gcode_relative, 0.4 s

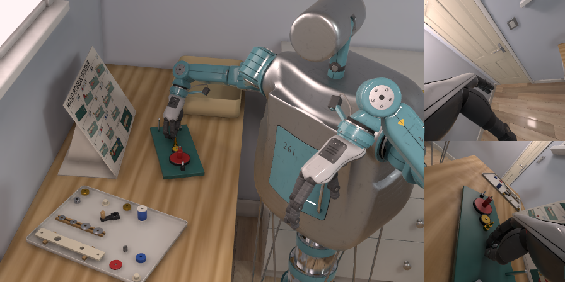R 42 -641 34, 1 -1 -100, 91 41 1, 8, tips 15 34 124, 24 56 125, 6 58 125. L 426 267 504, 0 0 -100, -100 0 0, 96, tips 15 12 123, 21 -106 124, 4 -106 125. Base. Camera 1133 766 1188, -56 -62 -55, -76 65 5

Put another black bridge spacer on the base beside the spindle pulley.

T1 G91 G1 X0.0 Y0.0 Z0.0 A0.0 B0.0 C0.0 S10.7
T1 M100 (thumb) -0.8 -11.6 2.7
T1 M100 (index) 1.2 6.3 2.0
T1 M100 (middle) 0.4 5.5 2.0
